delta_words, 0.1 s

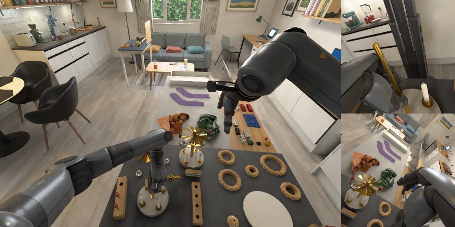R 174 307 378, 0 100 0, 17 0 98, 96, tips 17 -13 122, 29 106 123, 6 107 125, -18 107 121. L -85 674 329, -25 93 -26, -44 13 89, 10, tips 18 -31 124, 25 -59 124, 6 -57 125, -14 -43 56. Base. Camera 791, 0 62 79, 100 0 0

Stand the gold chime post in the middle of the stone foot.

R left 1 L left 1 down 1 near 1 tipaway 3 ccw 16 tipleft 4 open 3t500501500i500497500m500496500r500500500 B500500500
